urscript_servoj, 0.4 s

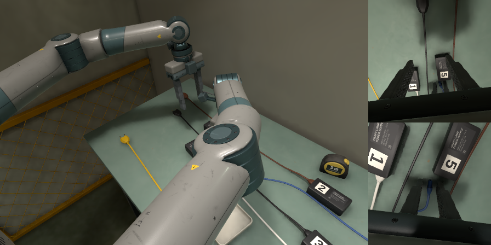R joints 87 -10 -109 39 100 -71 -51, 749 106 17, 7 4 -100, 98 18 8, 31. L joints 89 36 -86 71 -86 88 -58, 735 275 131, -1 -12 -99, 100 -4 0, 71. Torso joints 672. Camera 297 -308 663, 42 63 -65, 77 -63 -11
servoj([1.5142, -0.1818, -1.8984, 0.6879, 1.7491, -1.2455, -0.8884]) # right
rq_move(193) # right
servoj([1.5473, 0.6362, -1.5083, 1.2356, -1.5022, 1.5425, -1.0080]) # left
rq_move(113) # left
set_torso([0.672])

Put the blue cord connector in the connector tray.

servoj([1.5214, -0.1797, -1.8945, 0.6924, 1.7513, -1.2545, -0.8867]) # right
rq_move(255) # right
